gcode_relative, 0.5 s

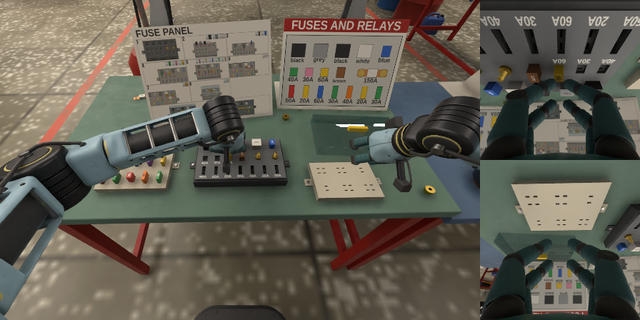R 468 -306 134, 50 1 -86, -1 100 0, 21, tips 18 -19 131, 19 19 131, -19 18 131, -19 -19 131. L 551 33 77, 49 1 -87, -1 100 1, 10, tips 18 13 130, 19 -13 131, -19 -13 131, -19 13 131. Base. Head 0 52. Camera 129 -2 541, 62 0 -78, 0 -100 0

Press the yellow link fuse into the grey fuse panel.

T1 G91 G1 X0.0 Y0.0 Z0.0 A0.0 B0.0 C0.0 S21.6
T2 G91 G1 X-0.9 Y0.1 Z-7.1 A0.0 B0.0 C0.0 S0.0
T2 M100 (thumb) 0.0 -4.5 0.0
T2 M100 (index) 0.0 6.6 0.0
T2 M100 (middle) 0.0 6.4 0.0
T2 M100 (ring) 0.0 -6.5 0.0
